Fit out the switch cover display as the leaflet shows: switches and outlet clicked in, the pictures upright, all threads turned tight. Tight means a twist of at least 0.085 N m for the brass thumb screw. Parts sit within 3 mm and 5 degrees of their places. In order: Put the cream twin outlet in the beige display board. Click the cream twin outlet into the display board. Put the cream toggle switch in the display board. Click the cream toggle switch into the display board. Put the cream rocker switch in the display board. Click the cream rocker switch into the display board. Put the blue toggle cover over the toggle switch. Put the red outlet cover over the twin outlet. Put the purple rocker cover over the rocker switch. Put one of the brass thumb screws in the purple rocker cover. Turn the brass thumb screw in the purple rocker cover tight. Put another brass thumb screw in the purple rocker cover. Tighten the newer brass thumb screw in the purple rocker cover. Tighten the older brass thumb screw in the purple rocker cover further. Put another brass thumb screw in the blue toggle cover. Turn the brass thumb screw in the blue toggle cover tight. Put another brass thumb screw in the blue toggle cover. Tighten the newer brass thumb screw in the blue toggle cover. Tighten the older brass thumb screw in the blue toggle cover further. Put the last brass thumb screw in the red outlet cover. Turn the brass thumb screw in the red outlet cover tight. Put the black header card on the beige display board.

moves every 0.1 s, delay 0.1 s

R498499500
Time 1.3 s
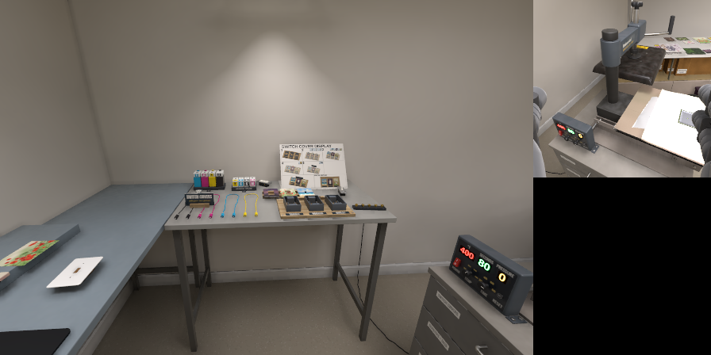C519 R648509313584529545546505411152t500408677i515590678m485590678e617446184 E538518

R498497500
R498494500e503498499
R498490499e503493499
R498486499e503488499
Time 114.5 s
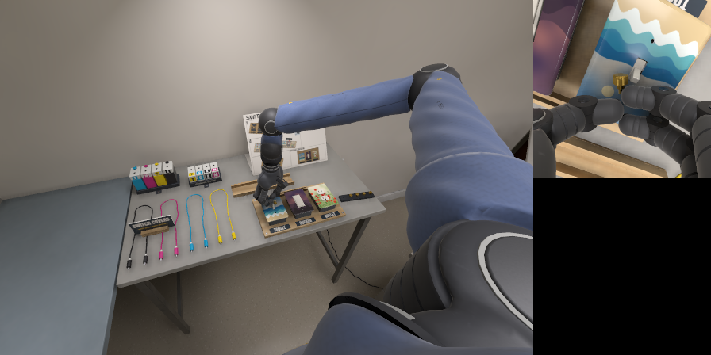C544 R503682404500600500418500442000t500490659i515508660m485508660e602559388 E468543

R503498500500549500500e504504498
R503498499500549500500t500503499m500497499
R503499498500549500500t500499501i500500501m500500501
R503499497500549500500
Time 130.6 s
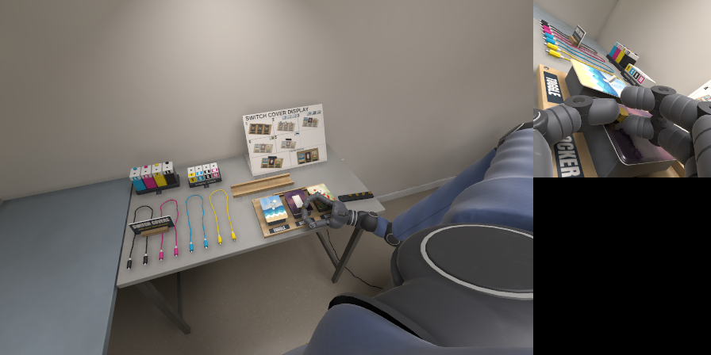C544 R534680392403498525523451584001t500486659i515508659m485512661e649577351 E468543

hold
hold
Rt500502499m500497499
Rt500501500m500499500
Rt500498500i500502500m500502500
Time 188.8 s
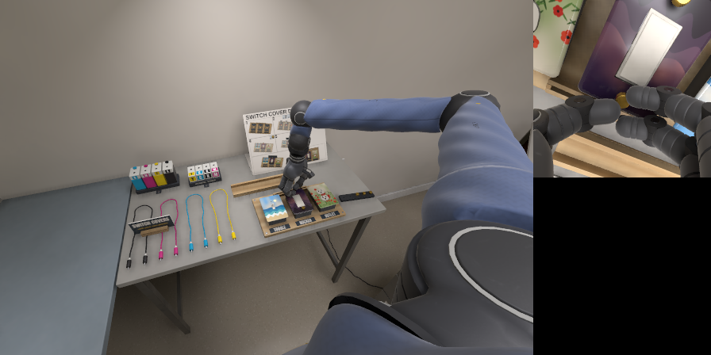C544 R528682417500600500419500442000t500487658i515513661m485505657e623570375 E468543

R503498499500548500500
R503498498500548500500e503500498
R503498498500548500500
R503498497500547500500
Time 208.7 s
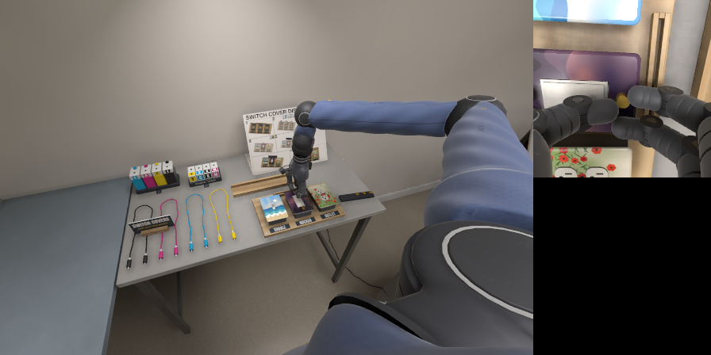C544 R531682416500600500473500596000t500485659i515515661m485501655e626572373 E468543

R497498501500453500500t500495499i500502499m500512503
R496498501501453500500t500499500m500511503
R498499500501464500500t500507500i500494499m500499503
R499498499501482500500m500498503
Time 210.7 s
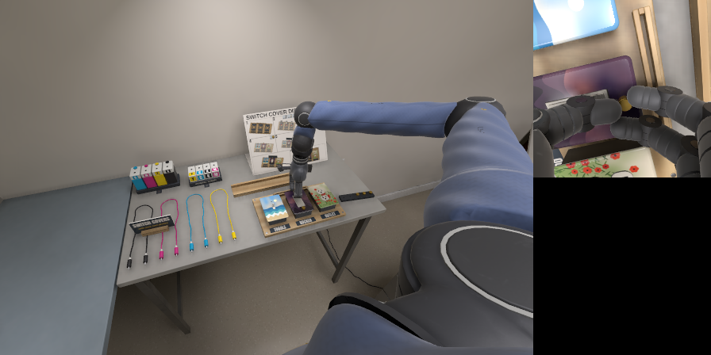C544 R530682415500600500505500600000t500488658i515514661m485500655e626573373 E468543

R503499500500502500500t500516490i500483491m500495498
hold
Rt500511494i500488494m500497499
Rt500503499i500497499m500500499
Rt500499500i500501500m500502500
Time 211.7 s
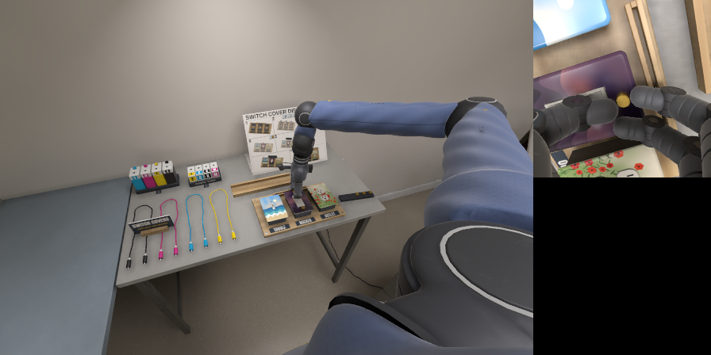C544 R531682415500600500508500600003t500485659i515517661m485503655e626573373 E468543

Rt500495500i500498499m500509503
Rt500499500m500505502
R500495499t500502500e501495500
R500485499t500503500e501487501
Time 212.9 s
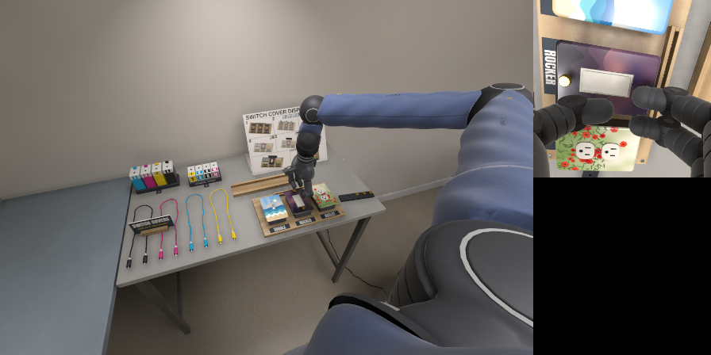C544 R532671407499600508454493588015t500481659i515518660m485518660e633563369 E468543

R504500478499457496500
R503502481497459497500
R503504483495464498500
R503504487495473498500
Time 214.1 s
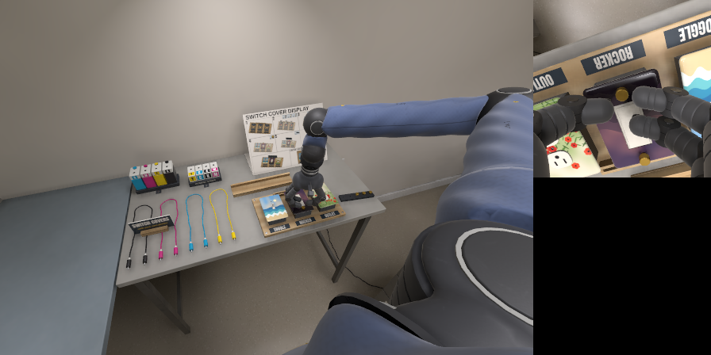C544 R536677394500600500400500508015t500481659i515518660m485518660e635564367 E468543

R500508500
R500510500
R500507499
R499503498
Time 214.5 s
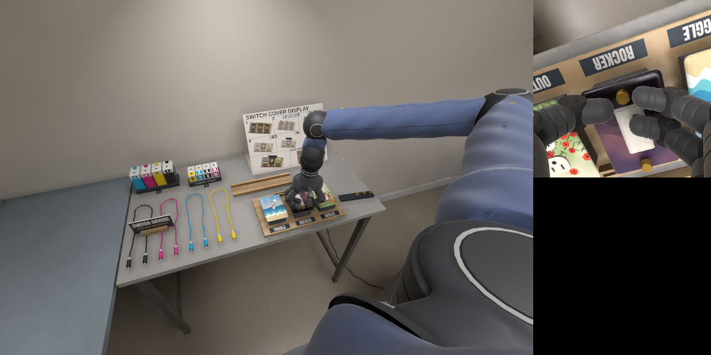C544 R536681394500600500400500508015t500481659i515518660m485518660e635566367 E468543

hold
hold
hold
Rt500505500i500495500m500495500
hold
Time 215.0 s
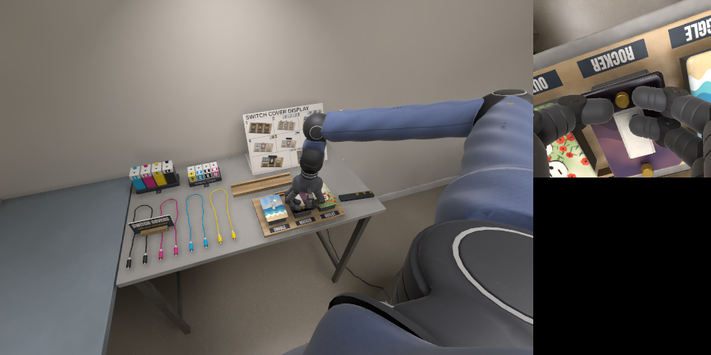C544 R536682394500600500400500508015t500481659i515518660m485518660e635566367 E468543

Ri500495500m500495500
Rt500504500i500495500m500495500
Rt500498500i500500499m500495500
Ri500500499m500495500
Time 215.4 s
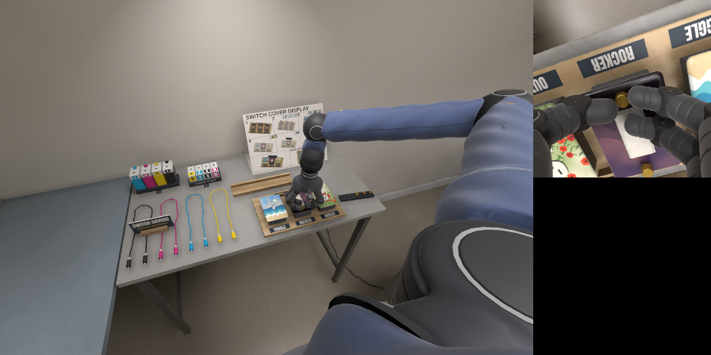C544 R536682394500600500400500508006t500485659i515514661m485513660e635566367 E468543

R500499499t500500499i500499499m500501500
Rt500507496i500493497m500497497
Rt500513493i500489495m500493495
Rt500512493i500488494m500492495
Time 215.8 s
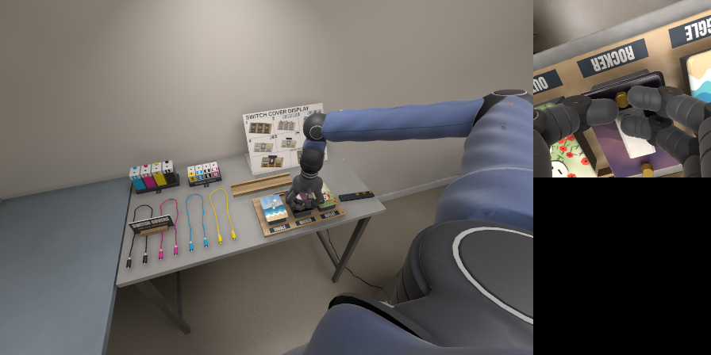C544 R536682394500600500400500508003t500485658i515514660m485509659e635566367 E468543

R500498498500511499500t500511494i500489495m500495498e501498500
R501499498500530499500t500511494i500488495m500497500
R502499497500543500500t500509495i500489495m500500501
R502499496500548500500t500510494i500488494e506499496
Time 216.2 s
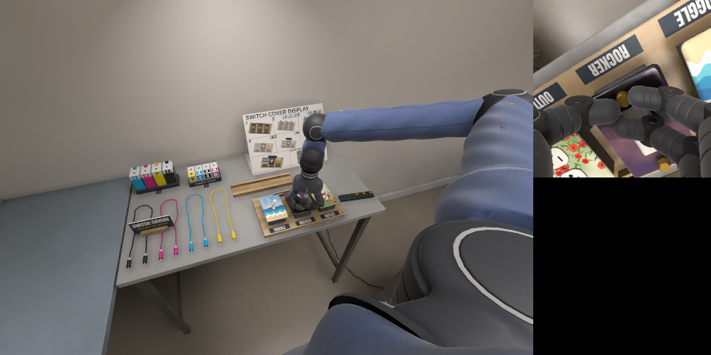C544 R536682394500600500407500536000t500487658i515514661m485502656e635566367 E468543

R502499496500549500500t500512493i500486493m500498499e504499497
R501499496500549500500t500513491i500485492m500497498e504500497
R500499496500548500500t500514490i500484491m500496497e504500497
R499499496500541501500
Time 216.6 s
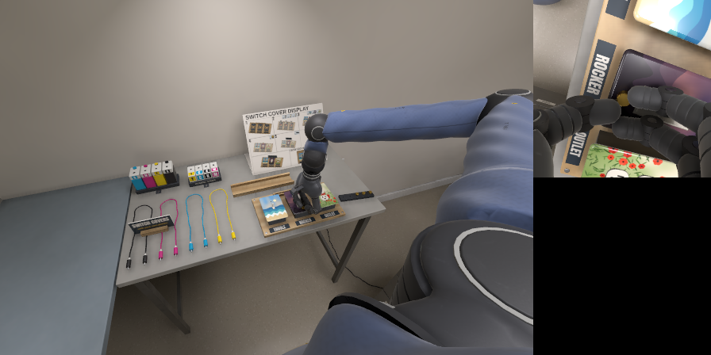C544 R538682393501600500453500589000t500487658i515514661m485501655e636565366 E468543

R498498498500524501500
R498498499t500514491
hold
R498498499501501500500
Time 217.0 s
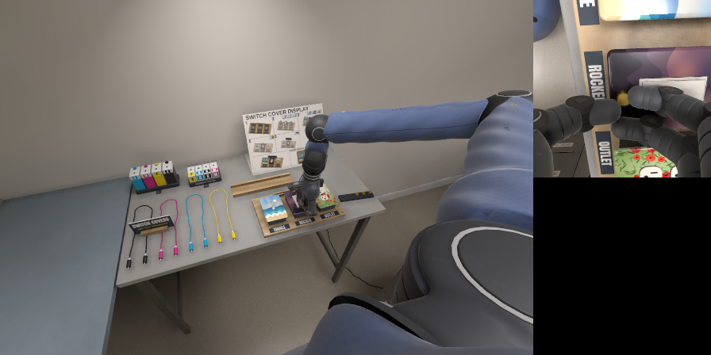C544 R538682392500600500481500598000t500487658i515514660m485501655e636566366 E468543

hold
hold
R497498500500501501500t500509494i500489494m500498499
R497498500500499501500t500502499i500497499m500499500
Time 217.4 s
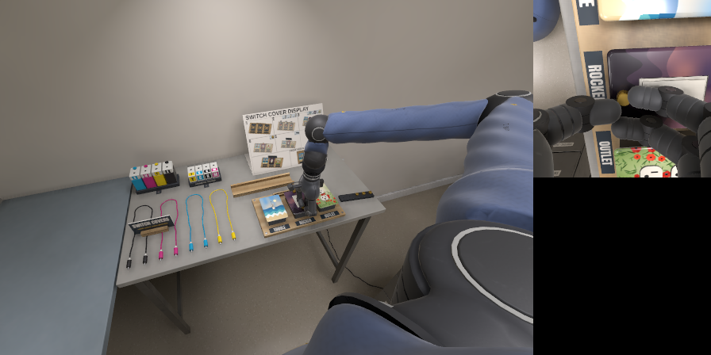C544 R538682392501600500482500598000t500487658i515514660m485501655e636566366 E468543

R497498501501482500500t500499500i500501500m500501500
R496499502501463500500t500498500i500503500m500503500
R496499501501455500500t500497500i500504500m500504500
R497499501501453500500t500495500i500506500m500508501
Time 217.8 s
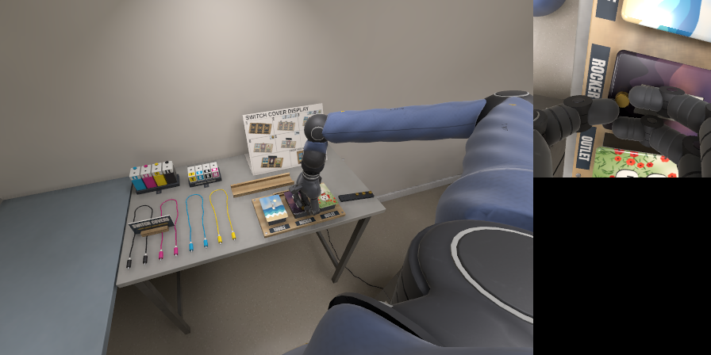C544 R537682393501600500449500586001t500485658i515516661m485502655e636566366 E468543

R497499501500452500500t500495500i500503500m500511503e500497501
R497498501500452500500i500500499m500511504
R497498500500452500500t500502500m500505504
R497499499500464500500t500507500i500494500m500498503
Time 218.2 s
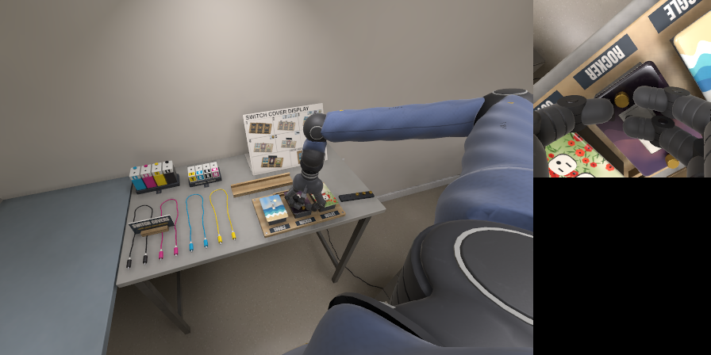C544 R536682394500600500405500531014t500480658i515519660m485513658e635565367 E468543

R498498499501484500500i500495500m500497501
Rt500505500i500495500m500496501
R500499498500500500500t500499500i500495500m500495500
Rt500503498i500497499m500498499
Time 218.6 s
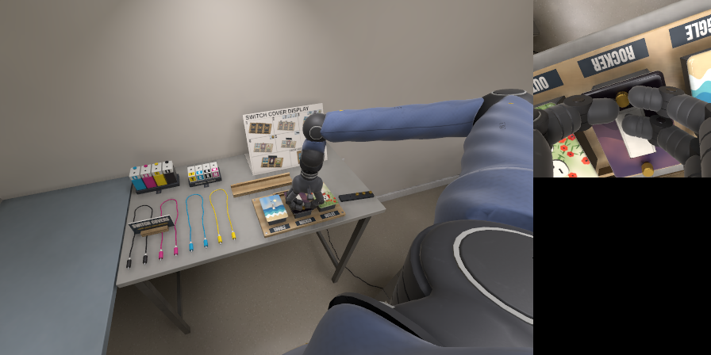C544 R536682394500600500400500508004t500486659i515515660m485510660e635566367 E468543

Rt500509494i500492496m500494496
Rt500515490i500489492m500491493
Rt500512493i500491495m500494496
R500498498500513500500t500512493i500490494
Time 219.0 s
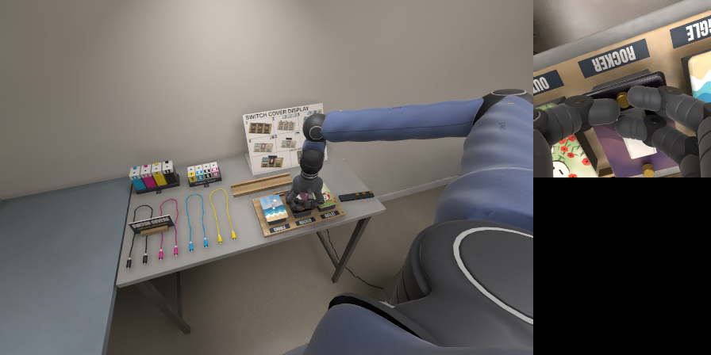C544 R536682394500600500400500508000t500486658i515514660m485505657e635566367 E468543

R500498498500532500500t500512492i500488493m500498499
R501498497500544500500t500513490i500486492m500497498e503497498
R501498496500549500500
R500498495500550501500t500513491
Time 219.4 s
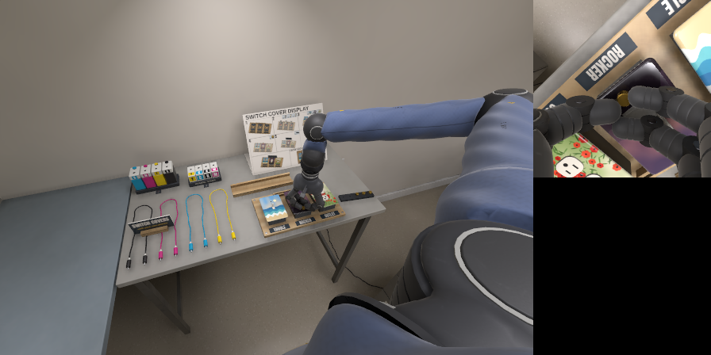C544 R537682394501600500415500553000t500488658i515514660m485501655e635565367 E468543

R499498494500549501500
R499497493500547501500
R497497494500540501500t500514492i500485493m500495499
R496497495500522500500
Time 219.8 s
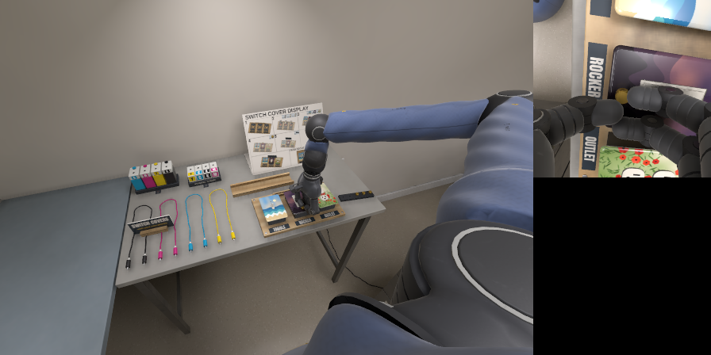C544 R538682393500600500470500595000t500490657i515514659m485502655e636566365 E468543

R495497496500507500500
Rt500514491i500484493m500493497
hold
Rt500513491i500485493m500494497
Rt500505495i500491496m500502500
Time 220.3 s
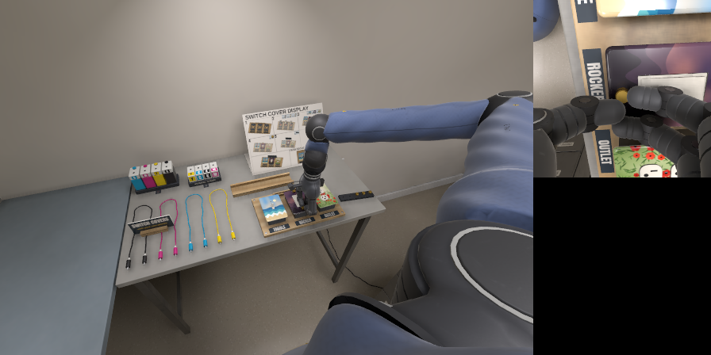C544 R538682393501600500482500598000t500491658i515514660m485501657e636566365 E468543

R495497498t500495499i500499499m500511502
Rt500490501i500504500m500516503
Rt500489501
R495497496t500489501i500505501m500508502
Rt500494501
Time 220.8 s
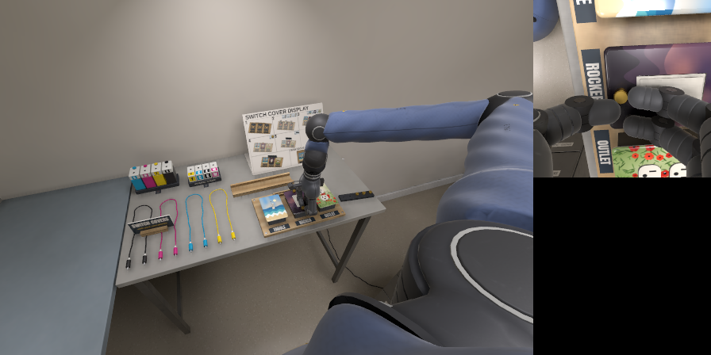C544 R538682392500600500482500598008t500484658i515516659m485514659e636566365 E468543

Rt500499500i500501500
R501495500t500502500
R501485499
R502477499501497500500t500499500i500502500m500504500
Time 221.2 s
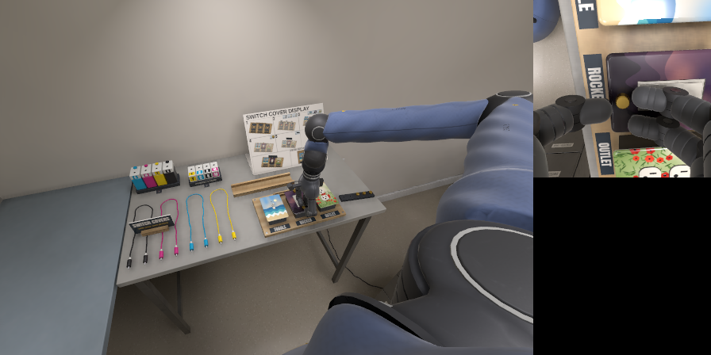C544 R538681393500600500482500598016t500479659i515518660m485517660e637566366 E468543

R505476500503492500500
R509479503505485499500i500502500m500503500
R515486505507477498500e515492486
R521492506508470496500e520492482
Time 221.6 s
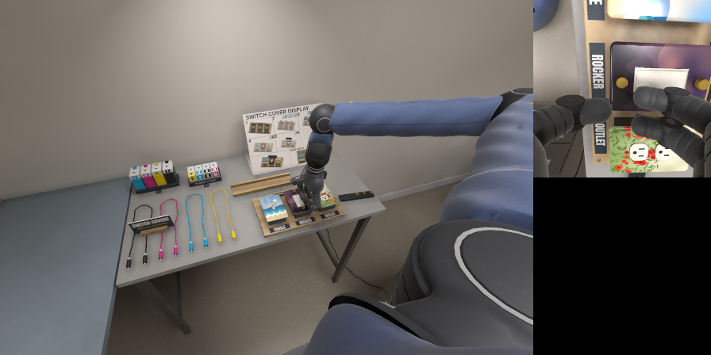C544 R540672394500600504470496595019t500479659i515520660m485520660e640563363 E468543

R524493508510465495500
R525493509510463493500
R526493509509462492500
R526495509507462490500
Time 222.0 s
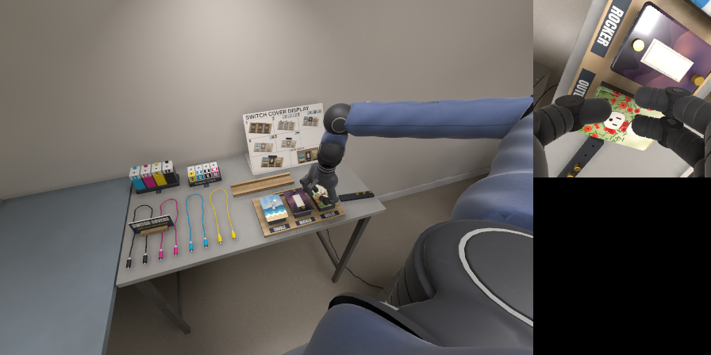C544 R550669398502598518427489568019t500478659i515520660m485521660e648561354 E468543

R526495510505462489500
R526496510503462489500
R526497510502463489500
R526498510501463488500
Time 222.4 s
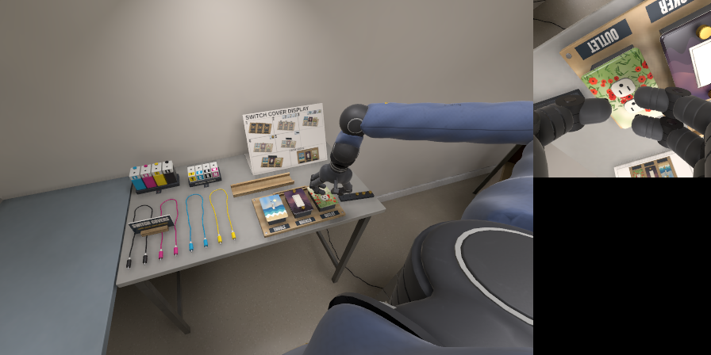C544 R562668403503596526401499517019t500478659i515520660m485521660e656559345 E468543

R526498510499463488500
R526500510498463488500
R526502511497463489500
R525504511496463489500
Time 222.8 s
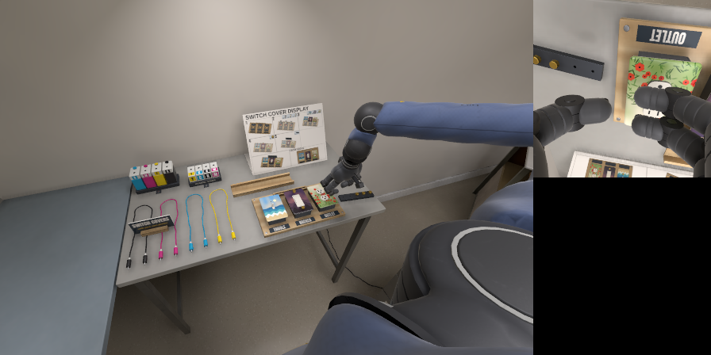C544 R573668408505596527409515462019t500478659i515520660m485521660e661557338 E468543

R525506511495463491500
R525509511493463492500
R526512510491464494500
R525515511490464495500
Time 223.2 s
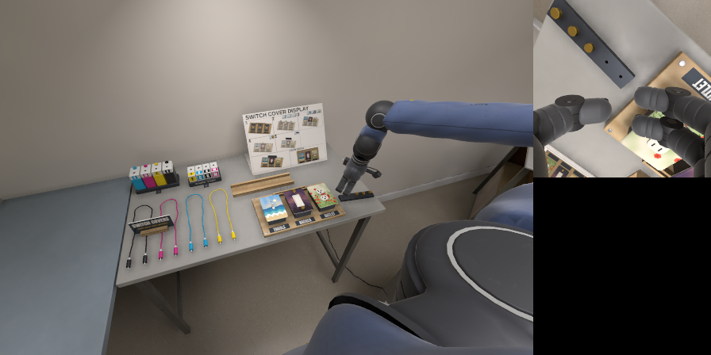C544 R584672413504598521446520418019t500478659i515520660m485521660e663556335 E468543

R523516511491465497500
R521515509491468499500
R517512507493475499500
R513510505495481500500
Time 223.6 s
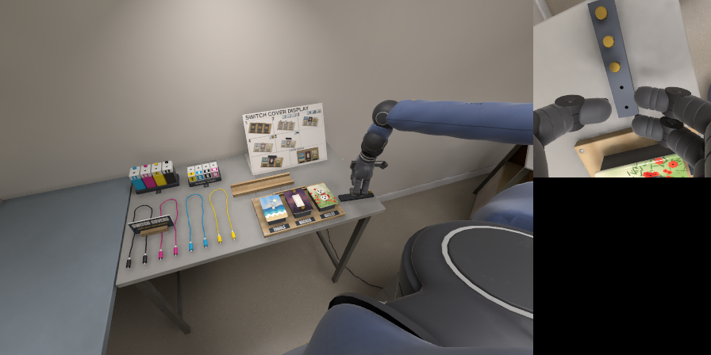C544 R594679418501600507494507400019t500478659i515520660m485521660e662557336 E468543

R509511503496487500500
R505514501498491500500
R502510500499495500500
R501503499
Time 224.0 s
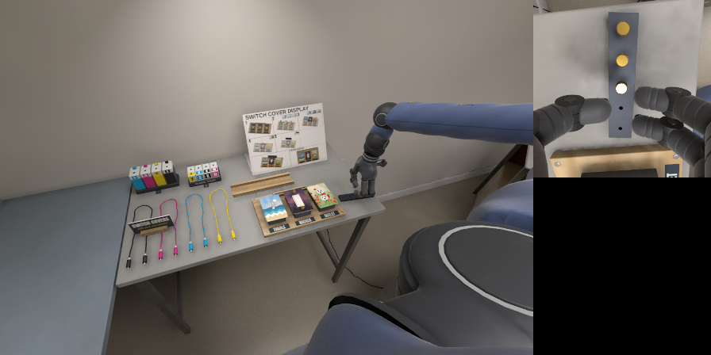C544 R599684420500600500515500401019t500478659i515520660m485521660e659558340 E468543

hold
hold
hold
hold
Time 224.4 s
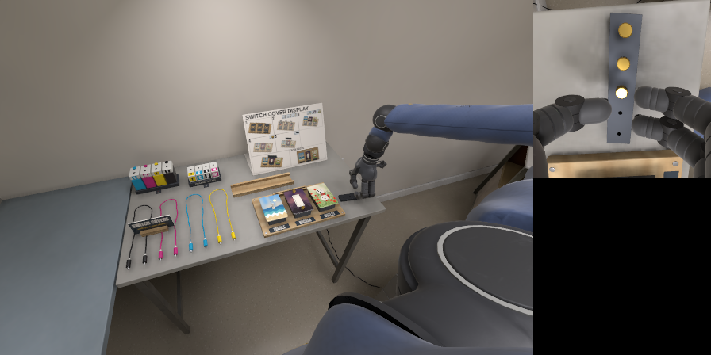C544 R599686420500600500517500402019t500478659i515520660m485521660e659558340 E468543

R499506499
R498513499
R498514499
R499511499
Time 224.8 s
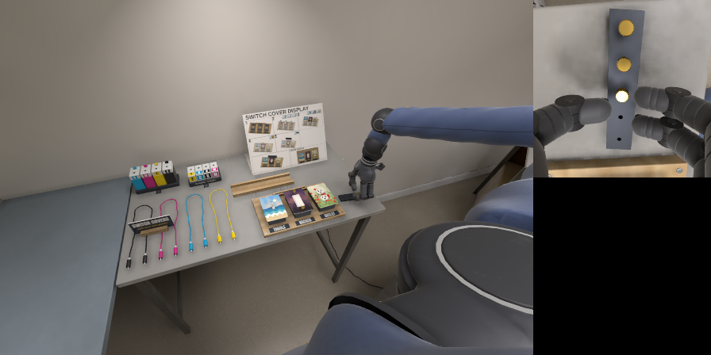C544 R599690420500600500517500402019t500478659i515520660m485521660e658559341 E468543

R500505498
R500500498
hold
hold
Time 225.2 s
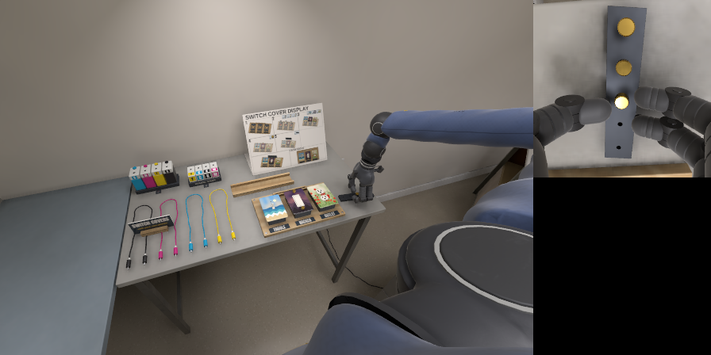C544 R599693420500600500517500402019t500478659i515520660m485521660e658560342 E468543

Rt500505500i500496500m500496500
Rt500506500i500495500m500495500
Rm500495500
Rt500504500i500495500m500495500
Rt500503500i500495500m500495500
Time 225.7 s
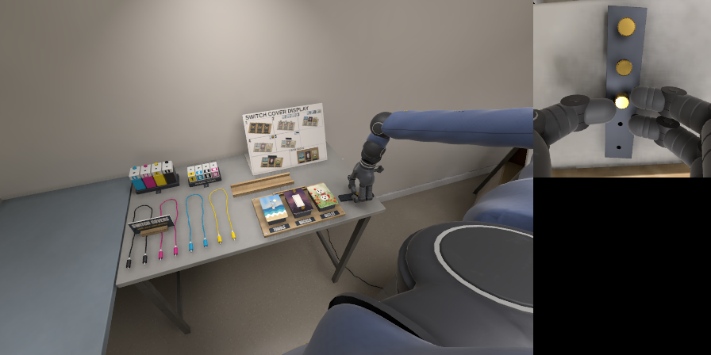C544 R599693420500600500517500402010t500484659i515516660m485516660e658560342 E468543

Rt500503500i500495500m500495500
Rt500498500i500501500m500495500
Rt500498499m500495500
Rt500501499i500498499m500500499
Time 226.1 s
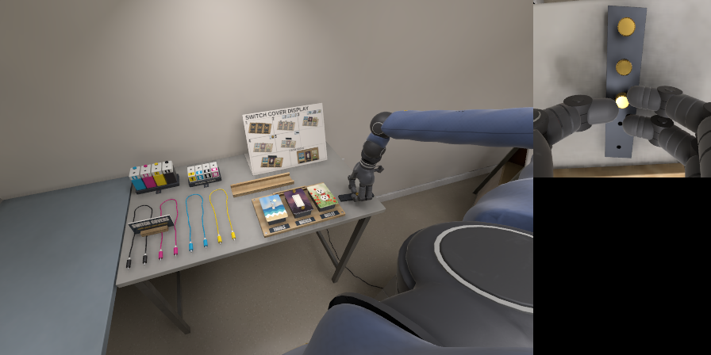C544 R599693420500600500517500402005t500485659i515514661m485511660e658560342 E468543

Rt500504498i500496498m500500499
Rt500505498i500495498m500500499
hold
hold
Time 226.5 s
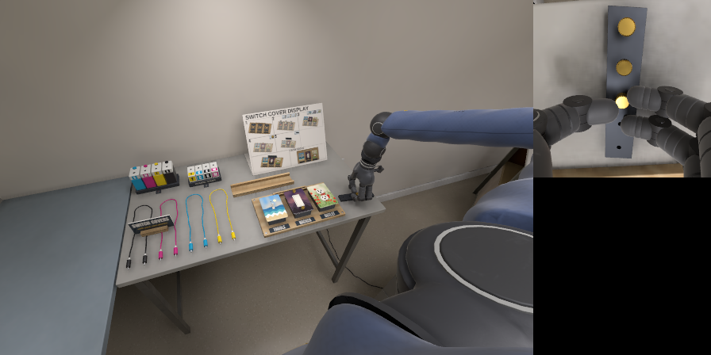C544 R599693420500600500517500402003t500486658i515514660m485510659e658560342 E468543

R499493499
R499487499
R498480498501498500500
R496476496502496499500
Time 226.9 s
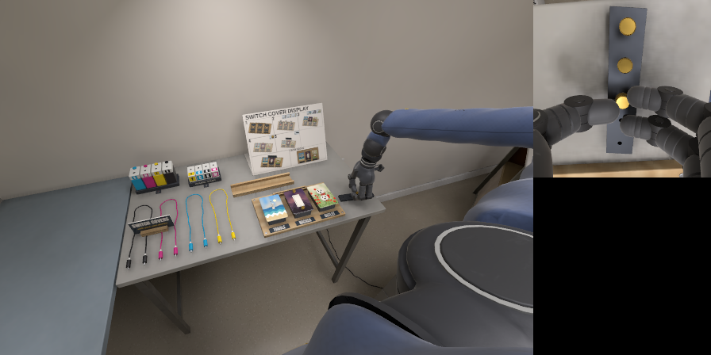C544 R599691420500600500517500402003t500486658i515514660m485509659e658559341 E468543

R490478494503493499500
R485482493505488499500
R477483490507482497500
R470480487509477496500
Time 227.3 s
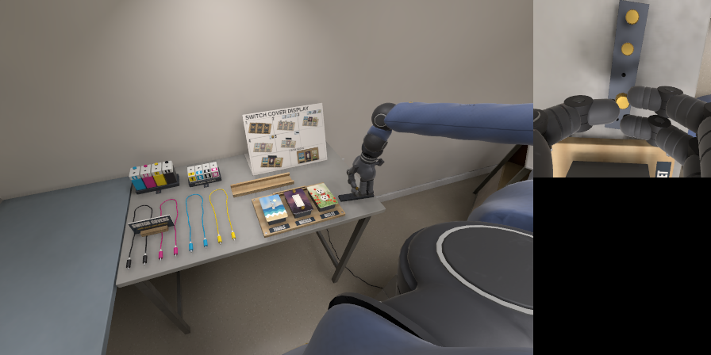C544 R595682419501600505528505404003t500486658i515514660m485509659e661557338 E468543

R466479485510473495500
R465479484510471493500
R463481484508471493500
R461484485506470492500
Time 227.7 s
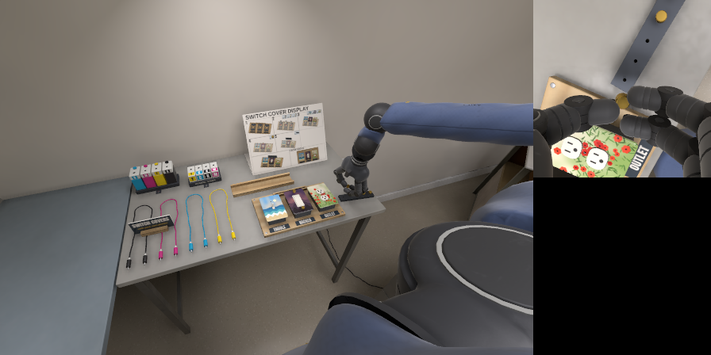C544 R581674413504598520563513424003t500486658i515514660m485509659e661556337 E468543

R461488485505469492500
R460490484503469492500
R460493483502469492500
R459495484501468492500
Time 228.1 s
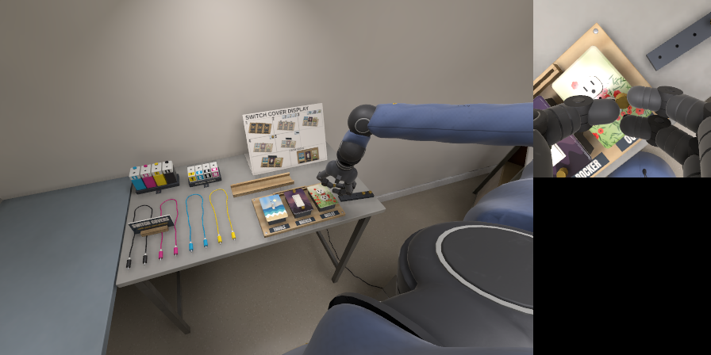C544 R565669408504595529592508461003t500486658i515514660m485509659e657559343 E468543

R459497484499468492500
R460499484498468492500e478506525
R460500484497468492500e476505526
R457499484496466492500e472509528
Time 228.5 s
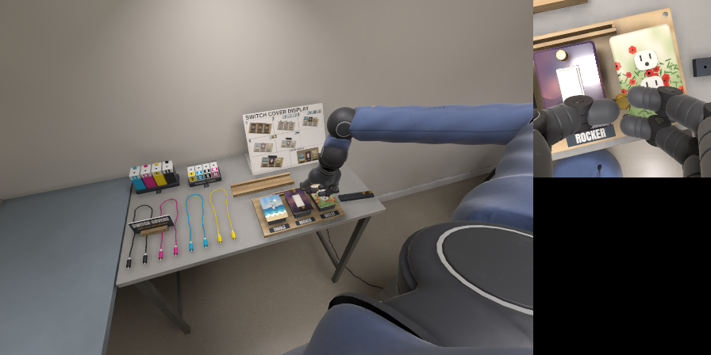C544 R549668402501595530600498503003t500486658i515514660m485509659e649563354 E468543

R458501484495467492500e471511528
R460502485493469493500
R461502486491469494500
R462503487490470494500
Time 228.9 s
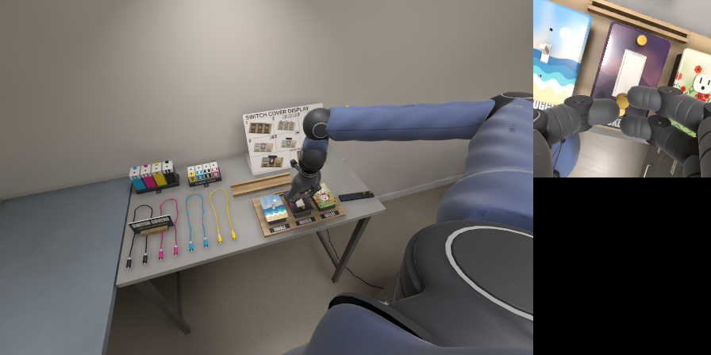C544 R530669395499597523583488555003t500486658i515514660m485509659e635567367 E468543

R465503488490472495500e467500525
R469503489491475497500e469488522
R476502491492480498500e476485517
R482503492494486499500e482489512
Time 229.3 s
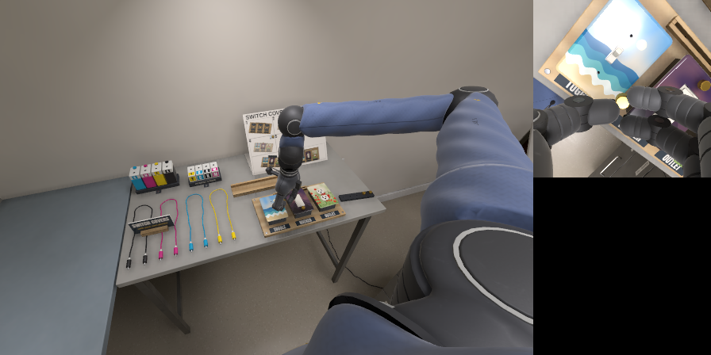C544 R515671390500600508552494585003t500486658i515514660m485509659e620567378 E468543

R488508495496491500500e486493508
R492511496497493500500e490492506
R497507498
R498501498i500495498
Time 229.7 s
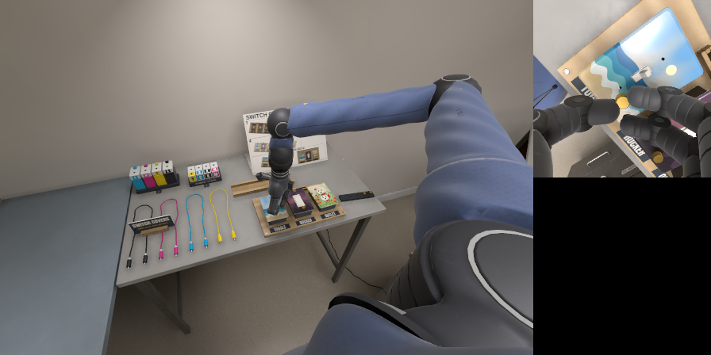C544 R510674388500600501538499593003t500486658i515514660m485509659e612563383 E468543

hold
R500498498
hold
hold
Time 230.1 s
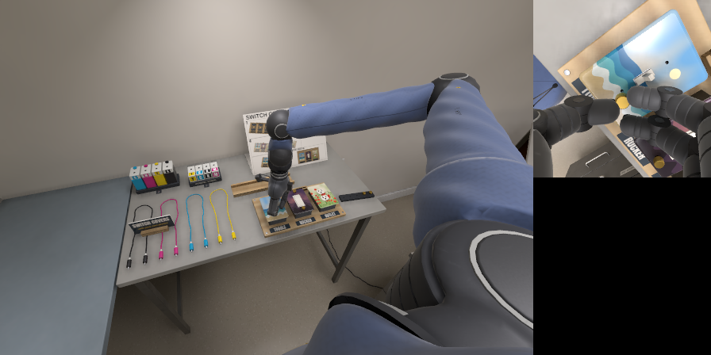C544 R509676387500600500536500593003t500486658i515513660m485509659e612562383 E468543

R501502498
R502505498e502497499
R502506498e500494500
R500505499e501494500
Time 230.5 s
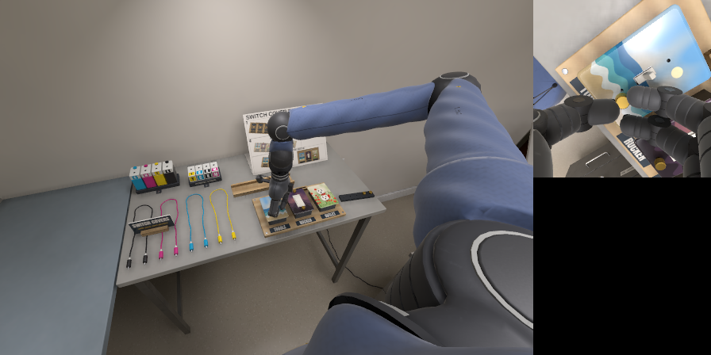C544 R510677387500600500536500593003t500486658i515513660m485509659e612562383 E468543

R499505499
R499504499
R500504498
R500502498
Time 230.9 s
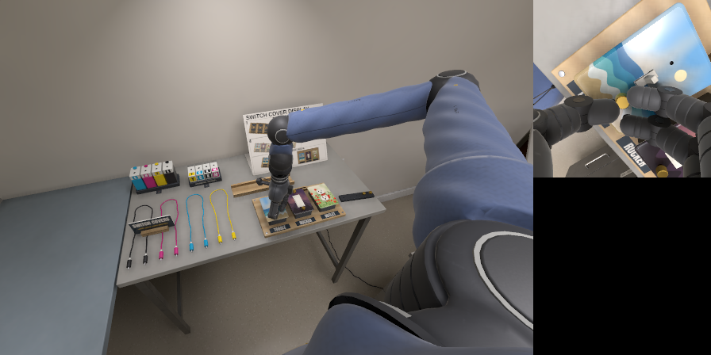C544 R510680387500600500536500593003t500486658i515513660m485509659e611561384 E468543

R500501498
R500500499
hold
R500499500
